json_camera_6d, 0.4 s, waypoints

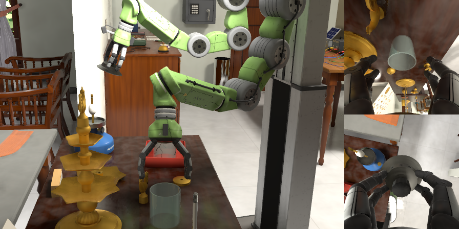R -250 -207 1731, -38 90 23, -30 -35 89, 57, tips 19 -37 146, 18 36 146, -18 37 146, -18 -37 146. L -20 163 1148, -1 99 -11, 100 1 4, 108, tips 18 62 147, 18 -62 147, -18 -61 147, -18 62 147. Base. Camera 633, 1 -95 -30
{"right": {"position": [-0.250, -0.207, 1.731], "rotation": [-0.874, -0.267, -0.406, -0.304, -0.351, 0.886], "gripper": 0.057, "thumb": [0.019, -0.037, 0.146], "index": [0.018, 0.036, 0.146], "middle": [-0.018, 0.037, 0.146], "ring": [-0.018, -0.037, 0.146]}, "left": {"position": [-0.020, 0.163, 1.148], "rotation": [-0.038, 0.107, 0.994, 0.999, 0.010, 0.037], "gripper": 0.108, "thumb": [0.018, 0.062, 0.147], "index": [0.018, -0.062, 0.147], "middle": [-0.018, -0.061, 0.147], "ring": [-0.018, 0.062, 0.147]}, "base": [0.000, 0.000, 0.000]}

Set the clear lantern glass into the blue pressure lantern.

{"right": {"position": [-0.249, -0.208, 1.731], "rotation": [-0.874, -0.268, -0.406, -0.304, -0.350, 0.886], "gripper": 0.042, "thumb": [0.019, -0.009, 0.138], "index": [0.021, -0.003, 0.133], "middle": [-0.015, -0.002, 0.133], "ring": [-0.015, 0.002, 0.133]}, "left": {"position": [-0.020, 0.201, 1.144], "rotation": [-0.038, 0.107, 0.994, 0.999, 0.010, 0.037], "gripper": 0.098, "thumb": [0.018, 0.057, 0.147], "index": [0.018, -0.056, 0.147], "middle": [-0.018, -0.056, 0.147], "ring": [-0.018, 0.055, 0.147]}, "base": [0.000, 0.000, 0.000]}
